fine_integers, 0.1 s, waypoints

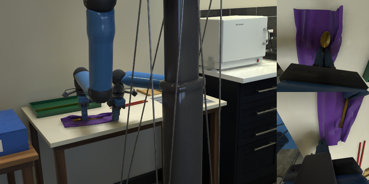R 328 -5 21, 25 -5 -97, 95 -20 26, 2. L 452 96 17, 0 0 -100, 87 -49 0, 8. Base. Camera -932 917 568, 73 -63 -26, -66 -75 -4
32824,-518,2102,22725,18487,2393,181,45235,9599,1666,27145,15801,22,784,0,0,0

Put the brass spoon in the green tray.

32782,-604,2133,22736,18493,2431,16,45697,9965,1550,27096,15935,33,0,-2,-13,-2
